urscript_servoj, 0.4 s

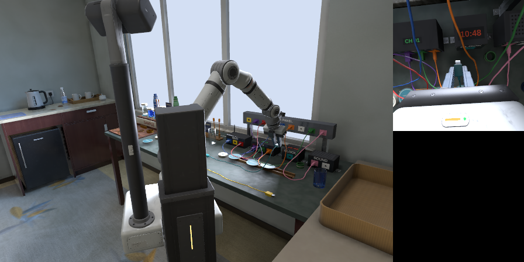R joints 68 36 95 7 28 -15, 320 -598 119, 19 -32 -93, -85 -53 0, 19. Torso joints 430. Base. Camera -815 88 615, 93 -19 -30, -22 -97 -6
servoj([1.1821, 0.6298, 1.6566, 0.1300, 0.4819, -0.2693])
rq_move(212)
set_torso([0.430])
set_base([0.000, 0.000, 0.0000])

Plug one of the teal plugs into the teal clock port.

servoj([1.2273, 0.7828, 1.5963, 0.2004, 0.3939, -0.3798])
rq_move(233)
